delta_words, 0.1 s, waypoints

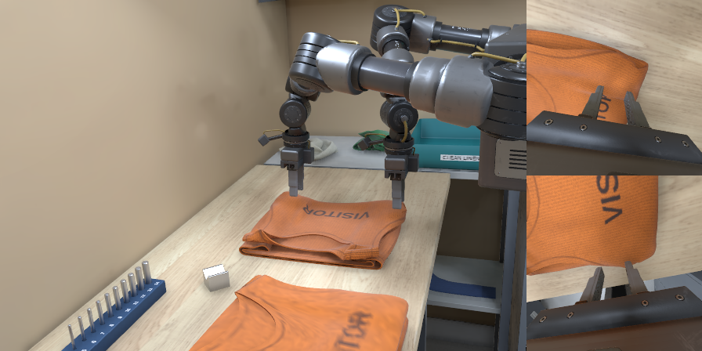R 284 493 1201, 0 100 0, 37 0 93, 38. L 48 494 1336, -5 100 2, 37 0 93, 38. Base. Camera 1470, -3 32 95, 100 8 0

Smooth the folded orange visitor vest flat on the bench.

R away 2 L left 1 away 2 tipaway 0 B500500500
